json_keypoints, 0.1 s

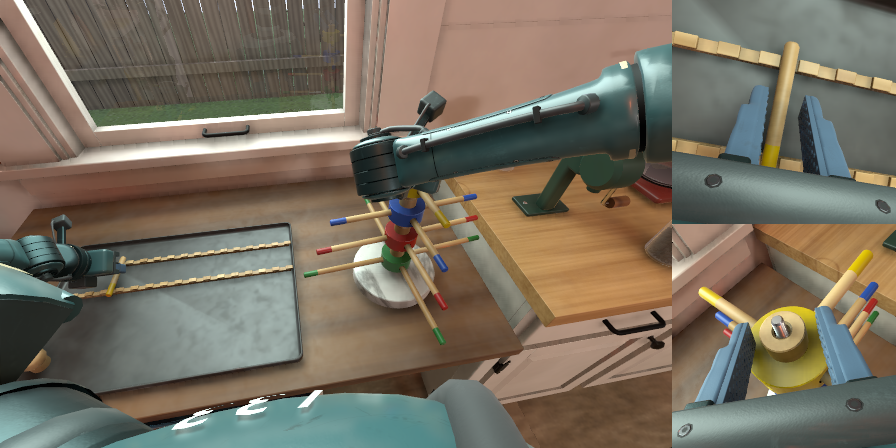R 569 60 316, 86 -11 -50, -13 -99 0, 46. L 324 663 39, 46 27 -85, 51 -86 0, 25. Base. Head 21 45. Camera 105 29 618, 66 25 -71, 36 -93 0
{"right": {"points": [465.4, 74.0, 375.9, 573.2, 93.4, 316.5, 564.4, 27.6, 316.4]}, "left": {"points": [269.6, 630.6, 140.7, 335.7, 643.5, 38.9, 313.0, 682.0, 38.8]}, "base": [0.0, 0.0, 0.000], "head": [0.364, 0.786]}

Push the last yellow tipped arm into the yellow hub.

{"right": {"points": [465.7, 74.1, 376.4, 573.4, 93.5, 317.1, 564.7, 27.7, 316.9]}, "left": {"points": [269.7, 630.4, 127.7, 335.7, 643.6, 25.8, 312.9, 682.0, 25.8]}, "head": [0.361, 0.785]}
